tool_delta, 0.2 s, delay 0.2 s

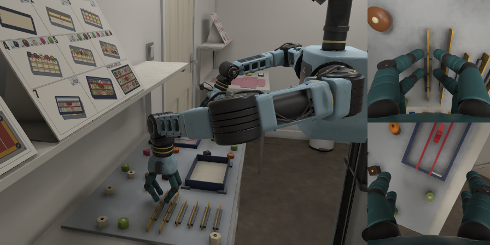R 100 419 1327, -41 91 -8, -20 0 98, 112, tips 19 -66 131, 19 66 131, -19 66 131, -19 -66 131. L -57 506 832, 0 100 0, 97 0 -23, 14, tips 19 15 131, 19 -15 131, -19 -15 131, -19 15 131. Base. Camera 1364, 0 32 95, 100 -1 0

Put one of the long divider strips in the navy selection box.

R500500500t500500500i500500500m500500500r500500500 L500500506500500500499t500498500i500502500m500502500r500498500 B500500500
